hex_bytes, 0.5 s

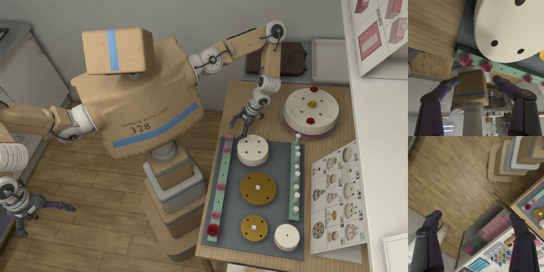R -556 836 328, 0 100 0, 88 0 48, 126, tips 0 -74 146, 0 74 147. L 17 1192 870, -51 85 -14, 27 0 -96, 62, tips 0 40 146, 0 -39 147. Base. Camera 1322, -9 81 58, 99 11 0

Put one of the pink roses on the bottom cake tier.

8007FC80280080080000080080080080080080080F6EF9E78A87FB91781C800800800800800800800800800
